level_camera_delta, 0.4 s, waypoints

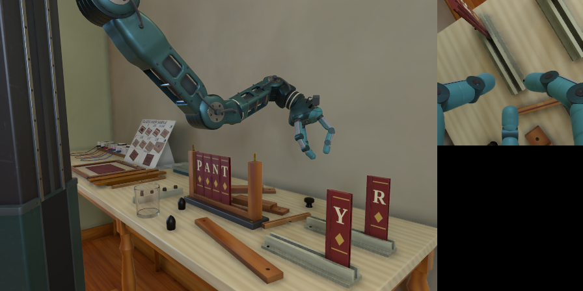R 274 132 843, 18 90 -39, -89 32 31, 37, tips 0 -27 153, 23 13 153, -23 13 153. Base. Camera 364, 0 13 99, 100 2 0

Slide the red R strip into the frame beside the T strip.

R622517385505497497501t500501500i500500500m500500500 B500500500
